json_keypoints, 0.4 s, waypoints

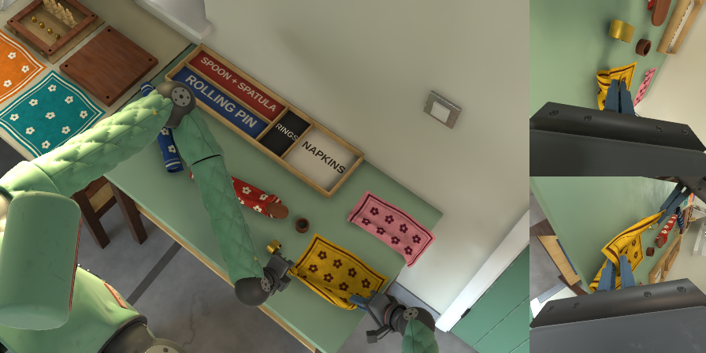R 598 -403 68, 0 77 -64, -3 64 77, 10. L 563 -202 65, 72 -1 -69, 69 0 72, 2. Base. Camera 16 -562 1809, 36 30 -88, 64 -77 0
{"right": {"points": [598.0, -495.6, 144.5, 598.0, -413.1, 56.1, 597.2, -393.9, 79.0]}, "left": {"points": [476.6, -200.9, 148.1, 570.7, -201.5, 72.9, 555.6, -201.6, 57.2]}, "base": [0.0, 0.0, 0.000]}

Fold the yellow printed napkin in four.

{"right": {"points": [566.5, -495.6, 132.4, 568.0, -409.9, 47.8, 564.5, -397.3, 62.9]}, "left": {"points": [440.2, -200.7, 123.8, 536.4, -201.5, 51.4, 523.1, -201.7, 36.5]}, "base": [0.0, 0.2, 0.001]}
